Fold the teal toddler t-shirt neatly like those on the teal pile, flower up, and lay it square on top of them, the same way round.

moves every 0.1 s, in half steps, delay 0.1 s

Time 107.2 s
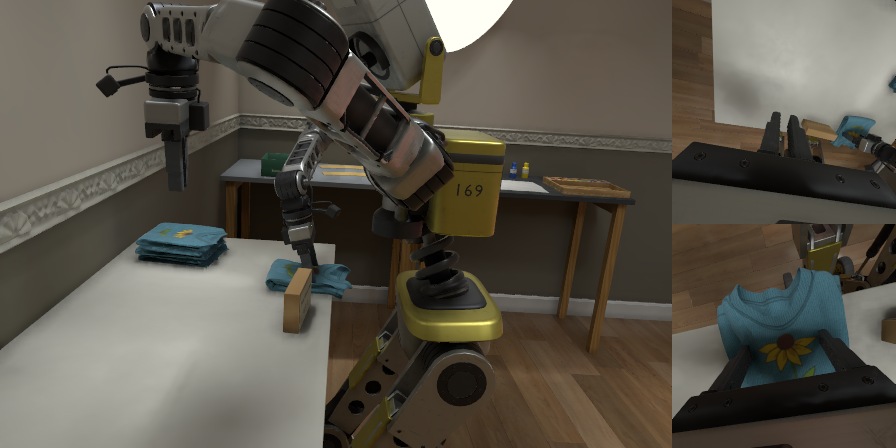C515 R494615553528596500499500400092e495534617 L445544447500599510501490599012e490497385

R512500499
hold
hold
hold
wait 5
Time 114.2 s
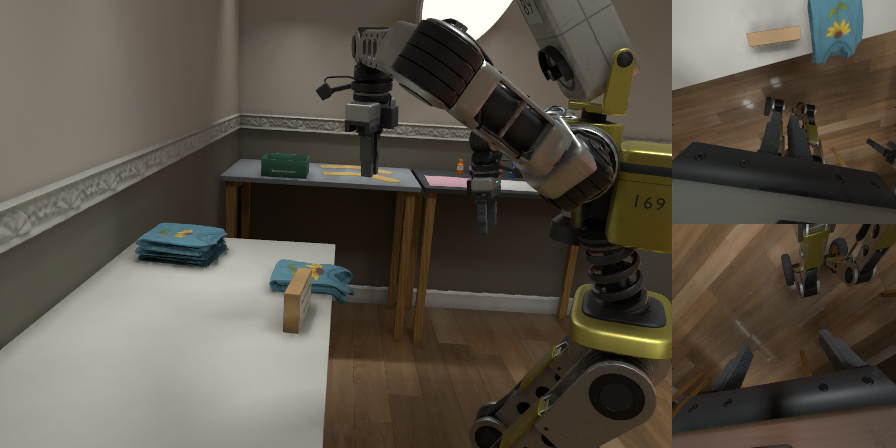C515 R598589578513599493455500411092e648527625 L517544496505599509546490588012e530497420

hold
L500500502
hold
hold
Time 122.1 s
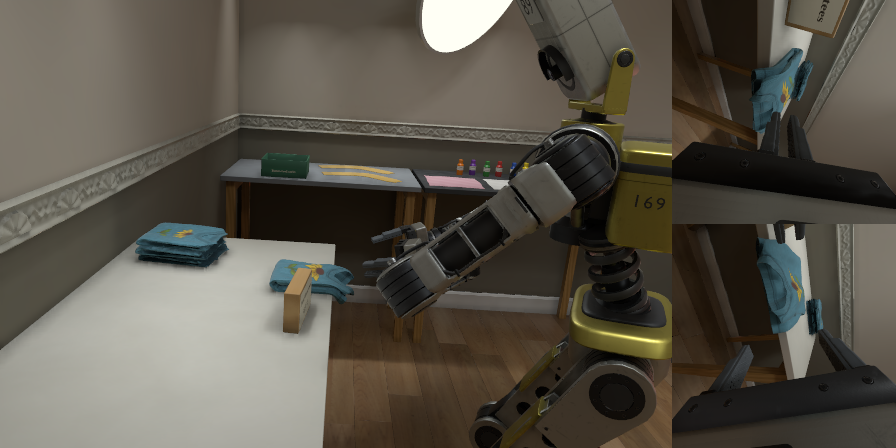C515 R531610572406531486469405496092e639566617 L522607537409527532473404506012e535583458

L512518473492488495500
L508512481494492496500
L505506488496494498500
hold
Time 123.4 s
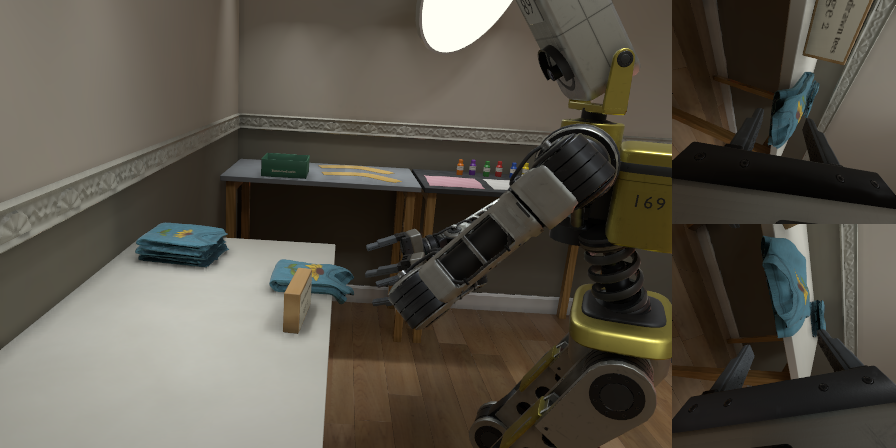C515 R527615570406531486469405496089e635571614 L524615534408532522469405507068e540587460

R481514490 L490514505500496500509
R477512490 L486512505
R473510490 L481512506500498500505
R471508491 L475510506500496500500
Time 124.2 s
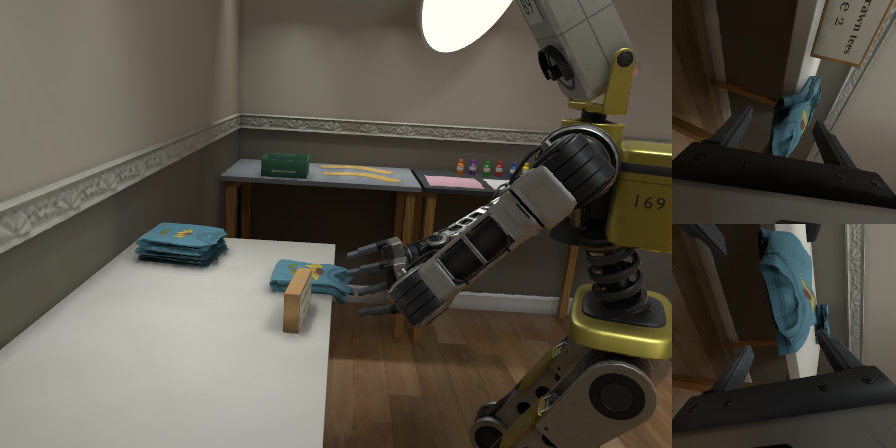C515 R514619566406531486469405496089e623575609 L514619537407531518469405506085e539586462

R462500495e467502489 L463500505
R462500495e467502489 L463498505500498500500
R462498495e469500489 L462498501
R466498497e471500489 L466498503500498500500
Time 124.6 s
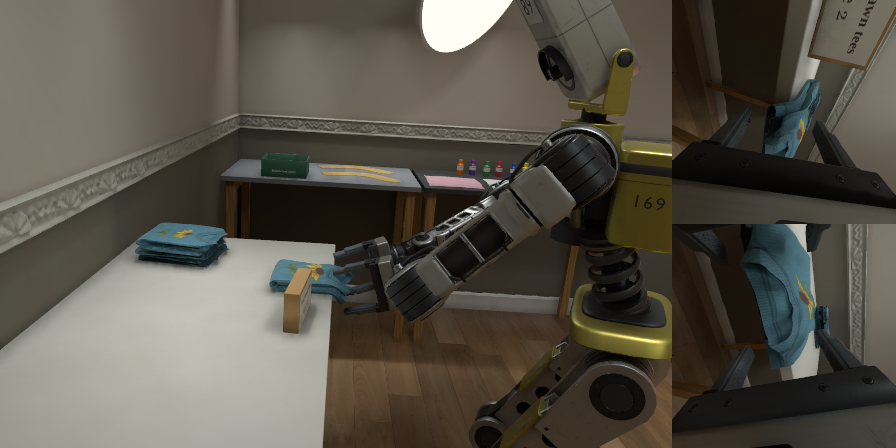C515 R506619565406531486469405496089e615575607 L506619538406531516469405505085e537585462

R472498498e477500490 L472500502
R484500499e487500493 L484500503
Re496498498
hold
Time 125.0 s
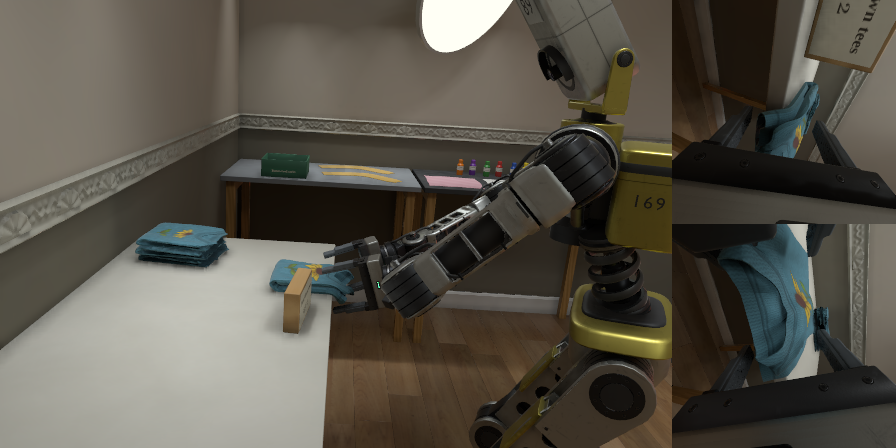C515 R502619565406531486469405496089e612575605 L502618538406531515469405505085e536583462

R500500500
R500500500500500500490 L502500500500500498492
hold
R502498498500500500490 L502498502500500500491
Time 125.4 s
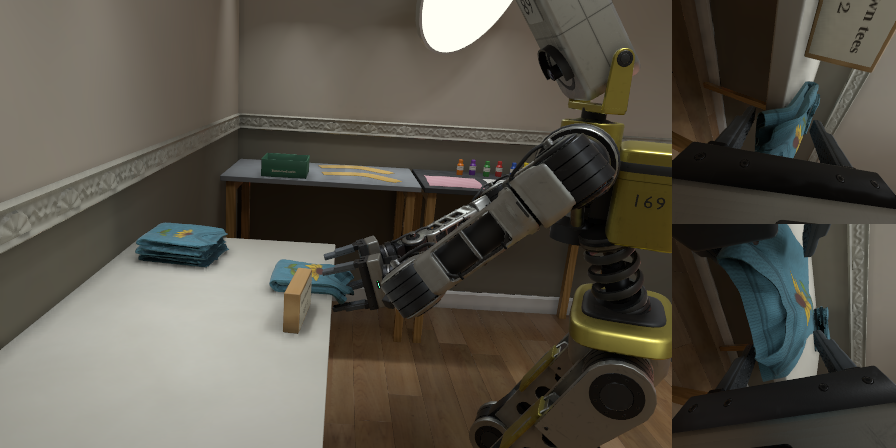C515 R502619565406531486469405496079e612575605 L502618538406532515468405505077e536583462

R504496498 L502496502
R504496500500500500491 L504496500500500500491
R504496500 L504496500
R504496500500500500491 L502498500500500500491
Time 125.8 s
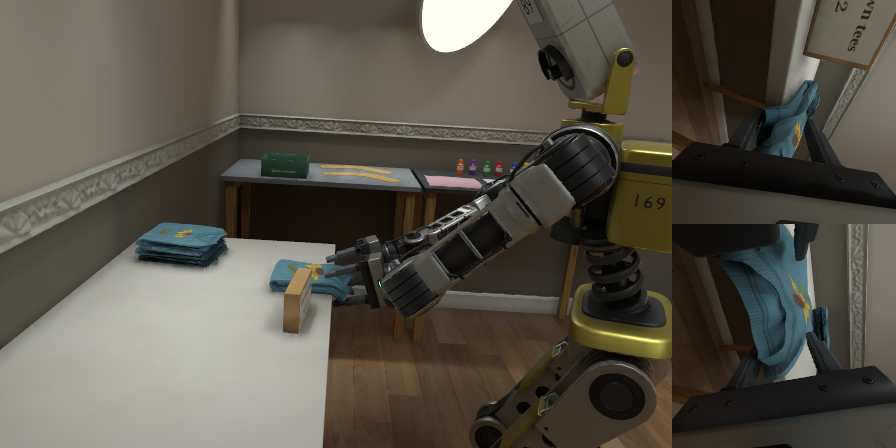C515 R503618565406531486469405496060e613575606 L503618539406532515468405505059e536583462

R504496500 L502496500
R502496502502500500490 L504496498500500500491
R502498502 L504496498
R502496500500500500490 L504498498500500500490
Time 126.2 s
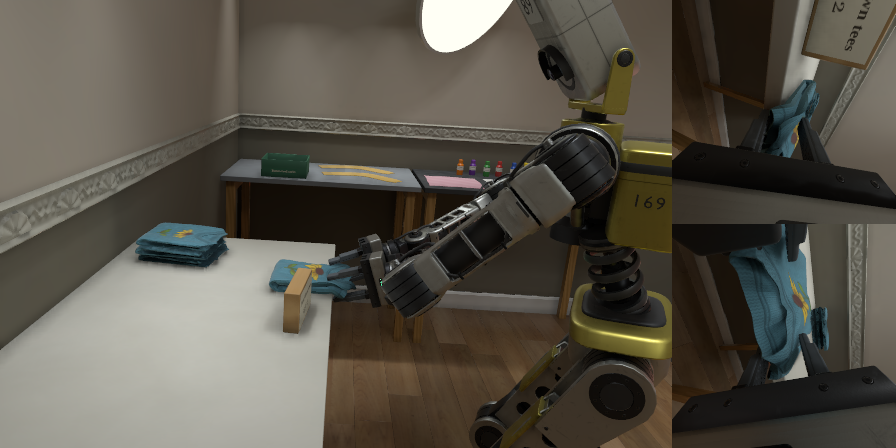C515 R503617565406531486469405495042e613574607 L503617538406532515468405505041e536583462

R504496500 L502498500
R502494500500500500490 L502498500500500500490
R502498500 L502496500500500500490
R502496500500500500490 L502496500500500500490
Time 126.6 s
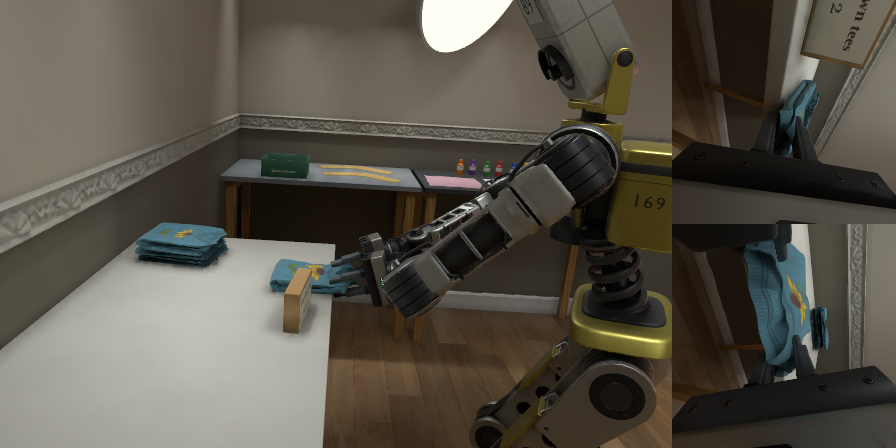C515 R504616565406532487469405495023e613573607 L504616538406532515468405505021e536583462

R502500500 L502500498500500500490
R502506500500500500493 L502504498500500500492
R502508500500500500493 L502508498500500500494
R504508500500500500495 L502508500500500500494
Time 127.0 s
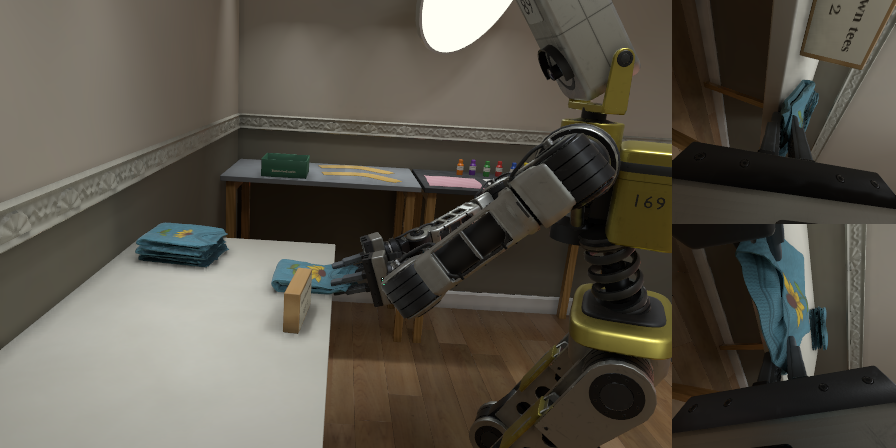C515 R504617565406531487469405495009e614574607 L504617538406532515469405505010e537584462

R502506500500500500495 L502506500500500500495
L502504500500500500495
hold
hold
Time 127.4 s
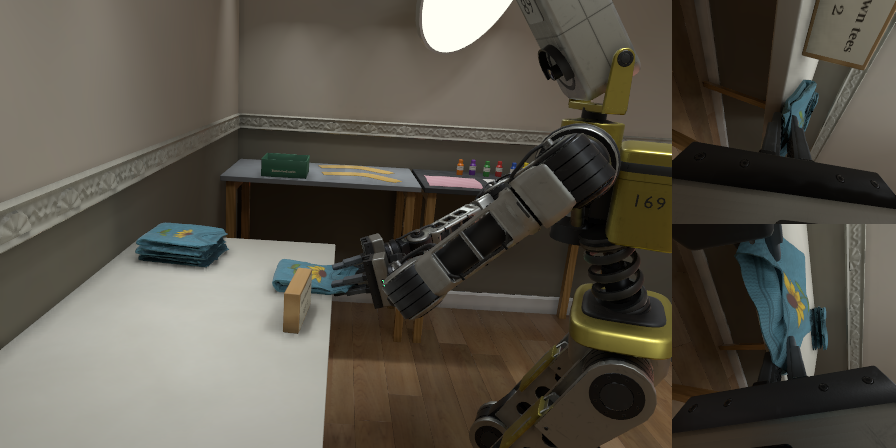C515 R504617565406531486470405495009e614574607 L504617538406531515469405504009e537584462

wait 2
R502494500500500496500 L500494500498500496500
R502484500 L500484500
R500478500501500494500 L500476500498500496500
R498472500501500494500 L498470500499500494500
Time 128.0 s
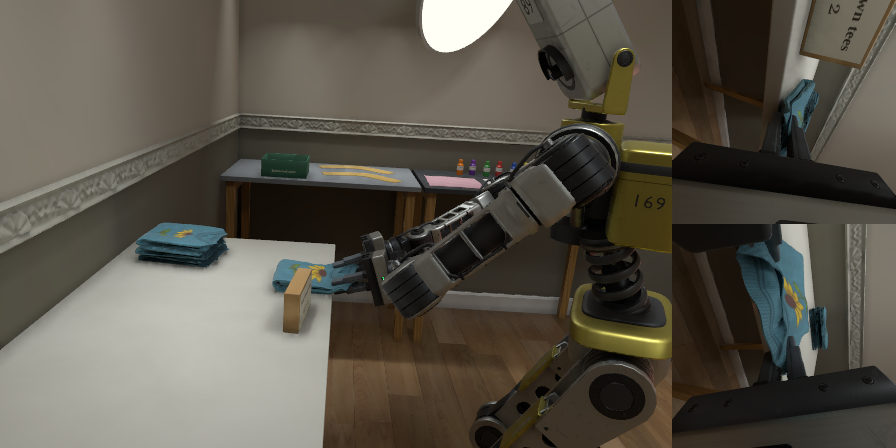C515 R505615565407533487468406495009e613571609 L505615538407533515467406505009e536583462

R496468500503500494500 L496466500501500494500
R496466500503500494500 L494466501501500494500
R494464501501500494500 L492464501499500494500
R492462501501500492500 L490462499499500494500
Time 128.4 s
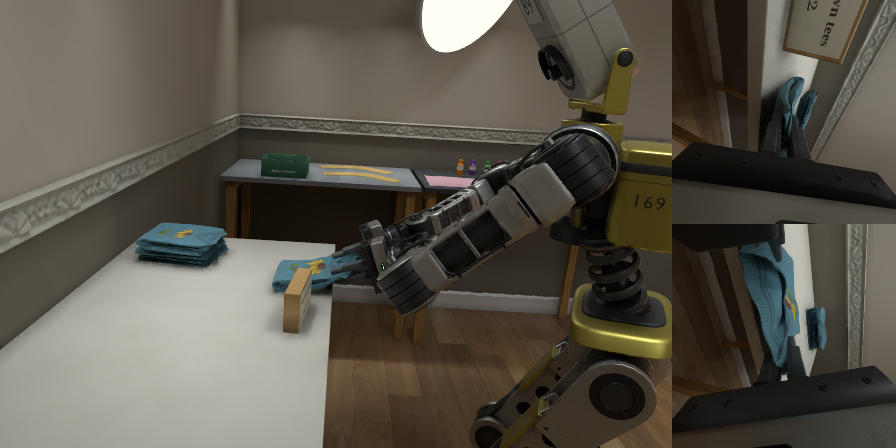C515 R504608565408537487463407494009e609563612 L504608538409537515463407506009e533580461

R490460501501502492500 L488460499499500492500
R488458501501502490500 L488458501499502490500
R486456499501502490500 L486456503499502490500
R482454498501502490500 L482456500499502492500e478474500
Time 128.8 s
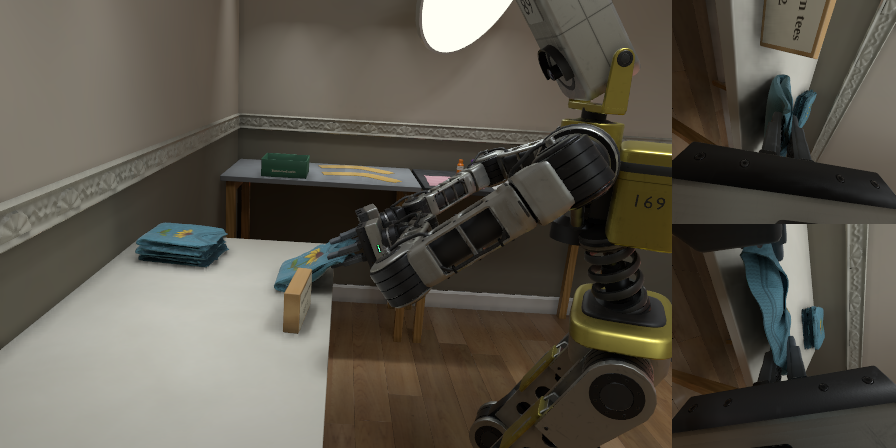C515 R502599565411543488457410494009e604552614 L501599539411544516457410507009e530577460

R482456500503502490500 L480454500497502492500
R482454500503502490500 L478454500497502490500
R480452500501502490500 L478454502499502490500
R478454502501502490500e475442492 L476454502499504492500
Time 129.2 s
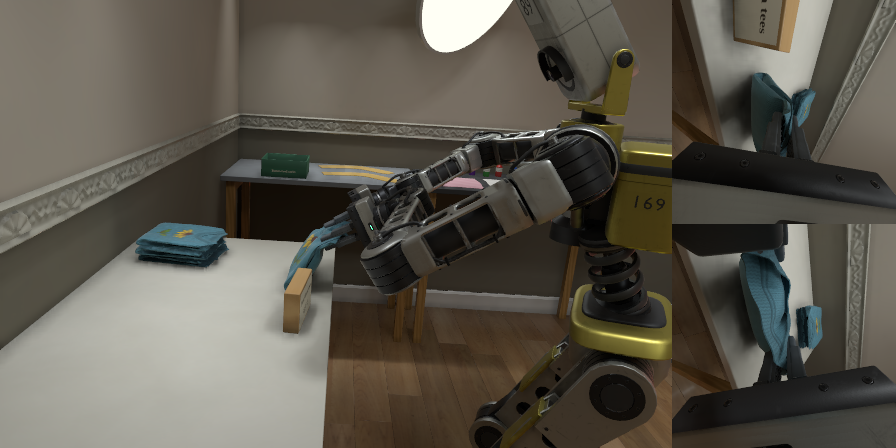C515 R498589565414550490451413494009e598540614 L496589539415550516451413509009e526571460

R478454500501504492500e473442488 L476456502499504492500
R478456500501504492500 L476456500499502492500
R478458500501504490500 L474456500499502492500
R478456502501504492500 L474456502499504492500
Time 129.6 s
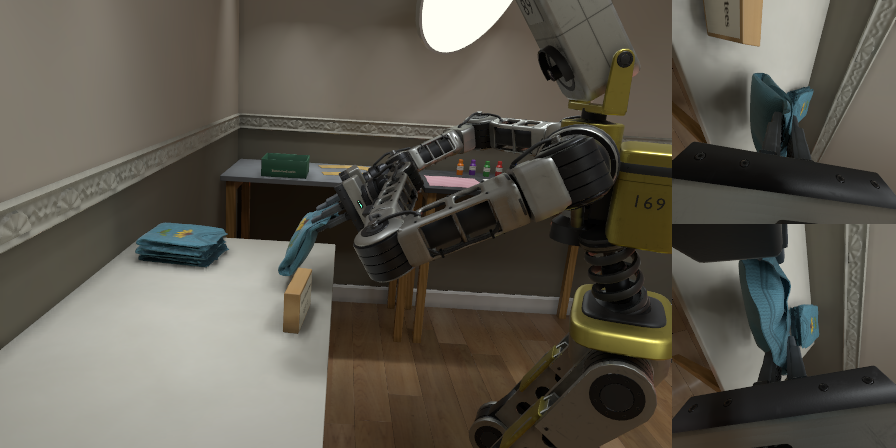C515 R493579565417555493445417495009e593529611 L491579539418555517446417511009e523565461

R480458502501504494500 L476460502499504492500
R480462500501504494500 L476462500499504494500
R480464500501504494500 L478464500498504496500
R482466500501504494500 L478466502498504496500
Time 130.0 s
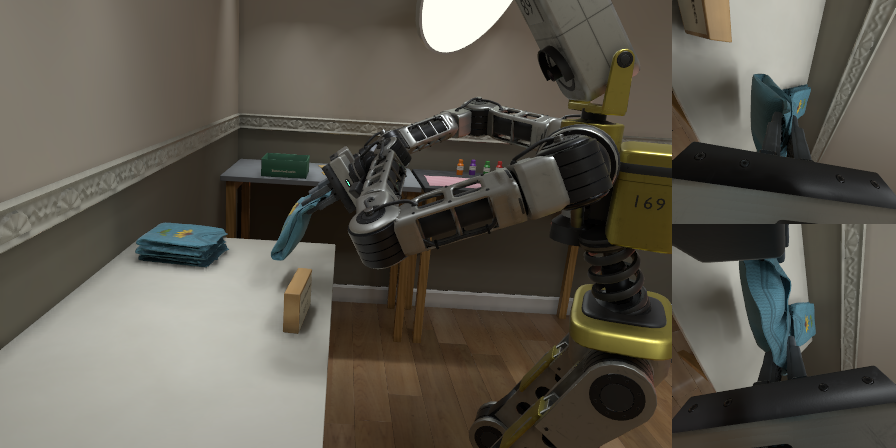C515 R488570565420559495441420496009e590521608 L486570539422560519442420514009e520560461

R484468503 L480470502498504496500
R486472501500502498500 L484472503
R488476501500504498500 L484474501500502498500
R490478499500504498500 L488478501500504498500
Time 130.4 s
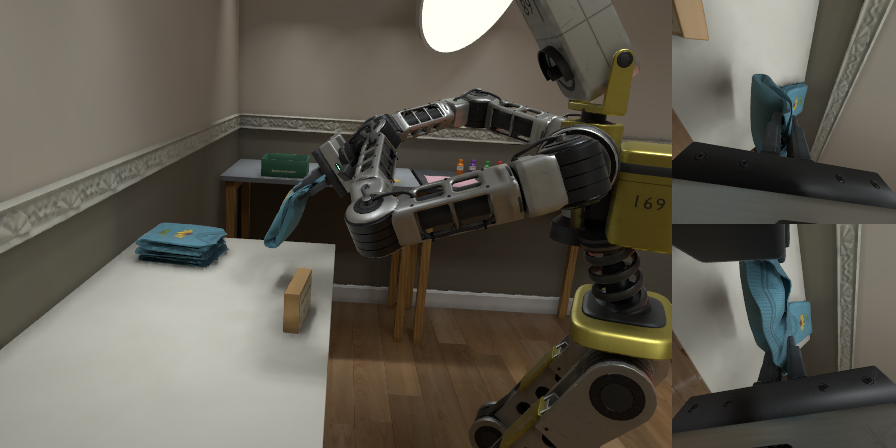C515 R485563566421561497439421497009e588517605 L482563540424562521441421516009e519556462

R494488499 L492488499
hold
R500500500
hold
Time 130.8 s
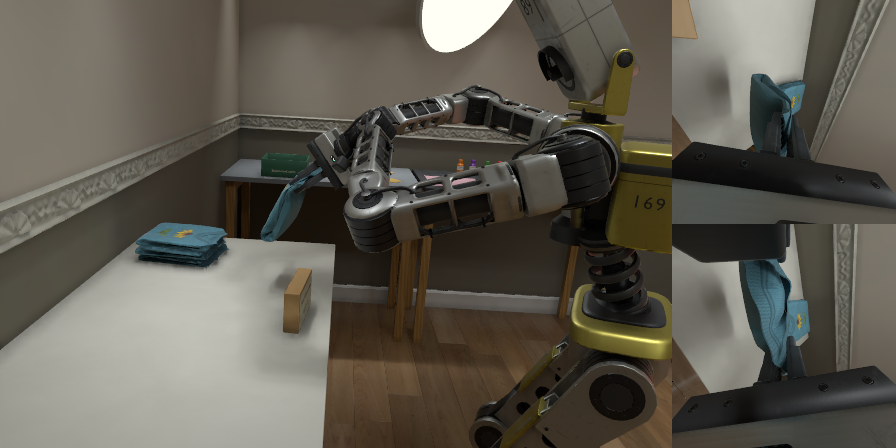C515 R484561566422562498438421498009e587516604 L480561540425562522440422517009e518555461

hold
hold
L500500500498500498500
hold
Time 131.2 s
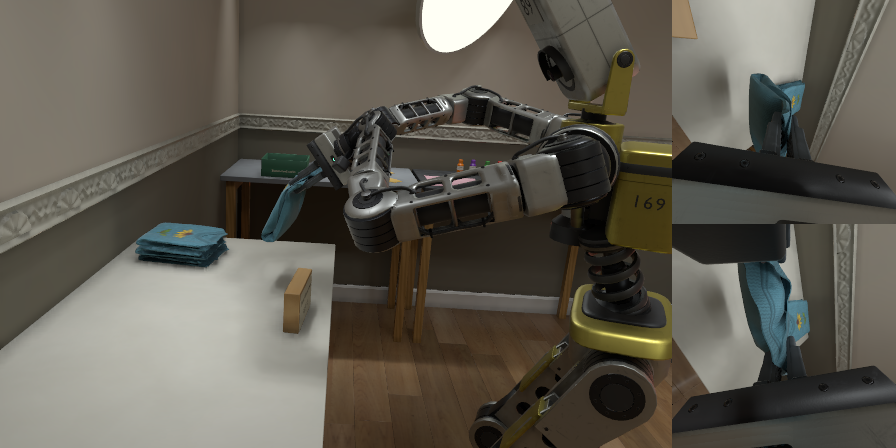C515 R484561566421562498438421498009e587516604 L480561540425562522440422517009e518555461

hold
hold
hold
hold
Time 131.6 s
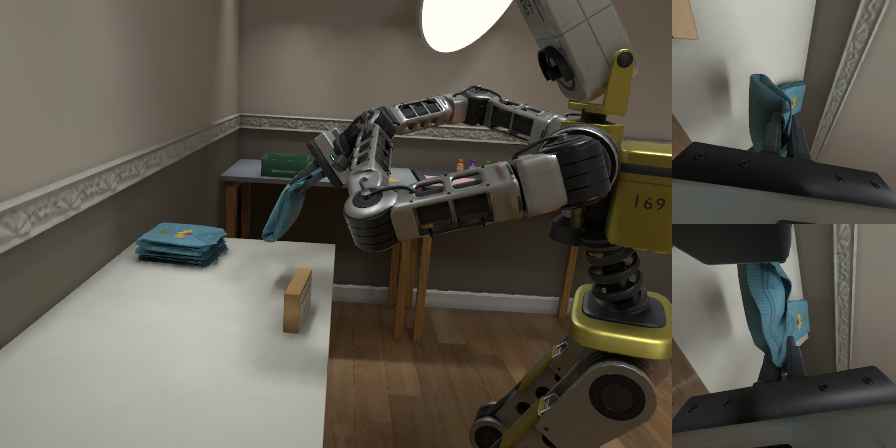C515 R484561566421562498438421498009e587516604 L480561540425563521440422517009e518555462

hold
hold
hold
hold
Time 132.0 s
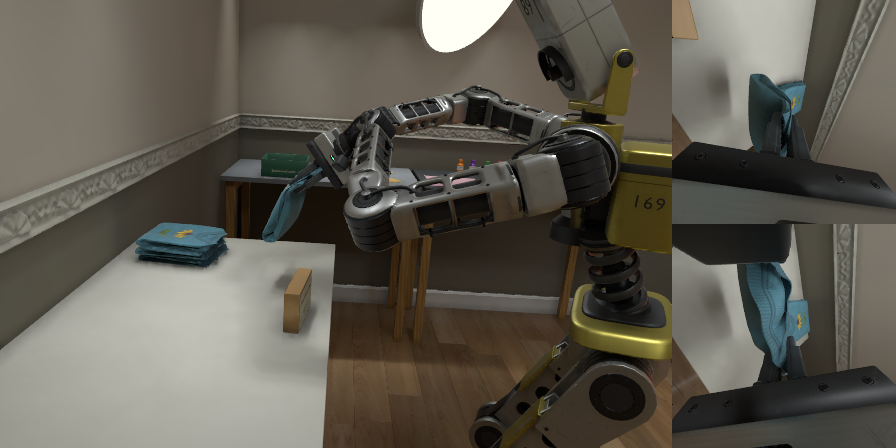C515 R484561566421562498438421498009e587516604 L480561540425563521440422517009e518555462

hold
hold
hold
hold
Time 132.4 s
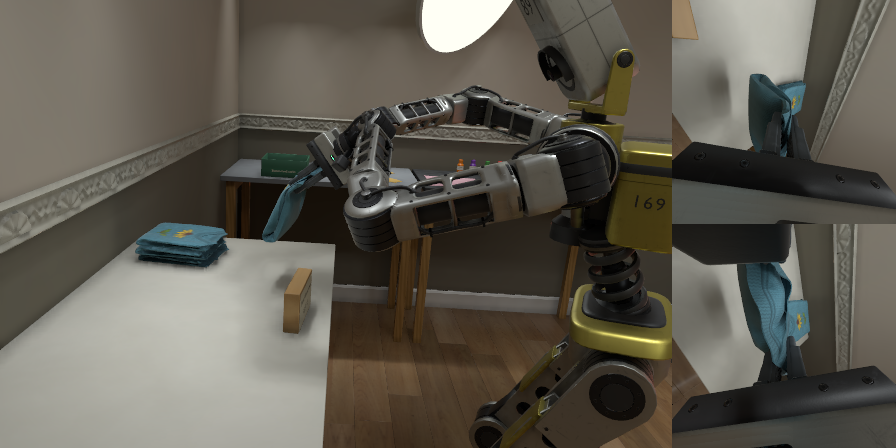C515 R484561566421562498438421498009e587516604 L480561540425563521440422517009e518555462

hold
hold
hold
hold
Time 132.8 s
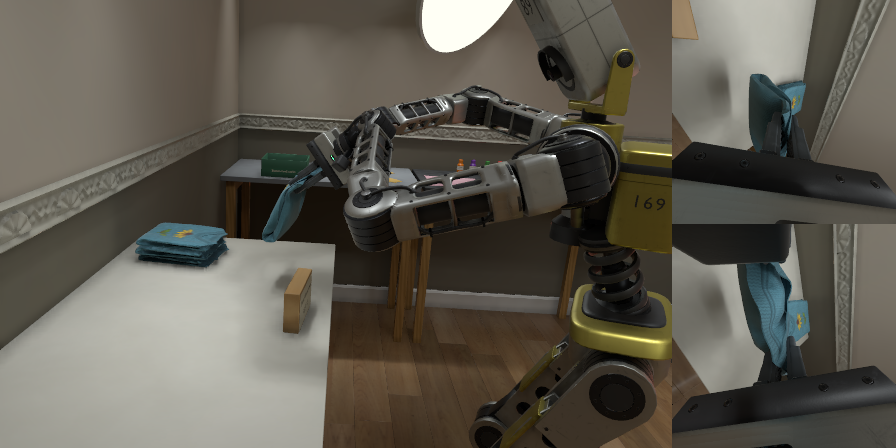C515 R484561566421562498438421498009e587516604 L480561540425563521440422517009e518555462

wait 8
B502500500
B510500500
B521500500
B533500500
